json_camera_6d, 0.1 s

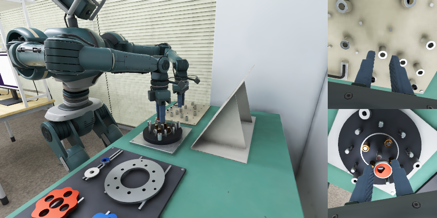R -12 34 703, 2 93 36, 32 33 -89, 29. L 95 -27 962, 3 93 35, -46 33 -82, 25. Base. Camera 363, -3 -94 -35
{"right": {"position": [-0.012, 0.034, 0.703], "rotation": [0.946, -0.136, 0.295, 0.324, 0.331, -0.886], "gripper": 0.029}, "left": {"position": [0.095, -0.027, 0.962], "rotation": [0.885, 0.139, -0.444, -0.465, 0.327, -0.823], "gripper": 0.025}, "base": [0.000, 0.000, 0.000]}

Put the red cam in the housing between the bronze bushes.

{"right": {"position": [-0.005, 0.035, 0.709], "rotation": [0.945, -0.134, 0.299, 0.327, 0.330, -0.885], "gripper": 0.020}, "left": {"position": [0.095, -0.027, 0.962], "rotation": [0.885, 0.139, -0.445, -0.465, 0.327, -0.823], "gripper": 0.025}, "base": [0.000, 0.000, 0.000]}
